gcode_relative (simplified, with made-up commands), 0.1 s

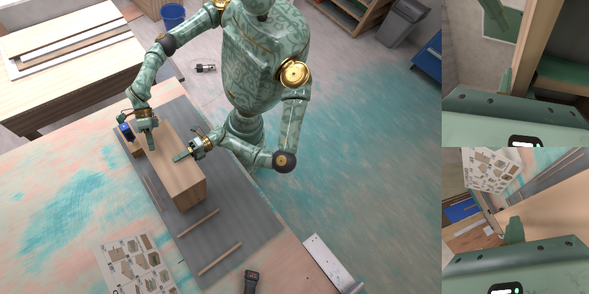R 616 114 336, 26 70 -67, -24 -63 -74, 0. L 559 195 291, 100 0 1, 1 0 -100, 16. Base. Camera 653 593 1183, -28 -35 -89, -83 56 4

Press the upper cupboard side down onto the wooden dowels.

T2 G91 G1 X0.0 Y0.0 Z0.0 A0.0 B0.0 C0.0 S0.0
